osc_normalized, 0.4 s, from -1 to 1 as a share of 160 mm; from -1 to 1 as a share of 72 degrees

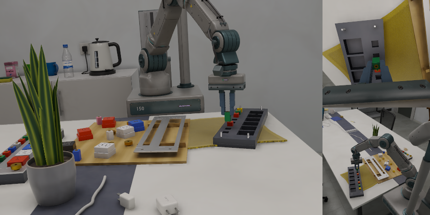R 570 259 88, 0 0 -100, -36 -93 0, 17. Base. Camera 1643 87 355, -97 -4 -22, -3 100 -7

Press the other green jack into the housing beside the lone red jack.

[0.001, 0.001, -0.135, 0.000, 0.000, 0.000, 1.00, 0.000, 0.000, 0.000]
